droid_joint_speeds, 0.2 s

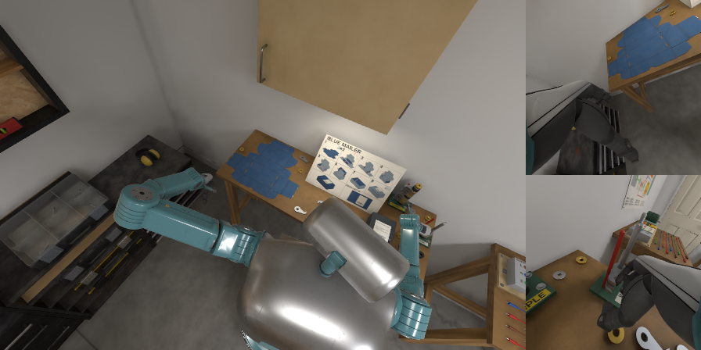R joints 31 26 -14 75 -11 -81 106, 565 -462 58, 40 -1 -91, -4 -100 0, 27, tips 16 18 107, 16 76 108, 6 43 74. L joints 32 121 -64 122 78 -26 38, 285 526 192, -17 -4 -98, -95 -26 17, 96, tips 15 12 123, 21 -106 124, 4 -106 125. Torso joints 374. Base. Camera -151 118 1149, 54 18 -82, 37 -93 4

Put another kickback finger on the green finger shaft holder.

[-0.29, 0.24, -0.03, 0.57, 0.19, -0.24, 0.03, 0.72, 0.000, 0.000, 0.000, 0.000, 0.000, 0.000, 0.000, 0.000, 0.000, 0.01, 0.02, -0.02, 0.02, 0.00, 0.02, 0.00, 0.00, 0.000, 0.000, 0.000, 0.000, 0.000, 0.000, 0.000, 0.000, 0.000, -0.001, 0.000, 0.000, 0.00]
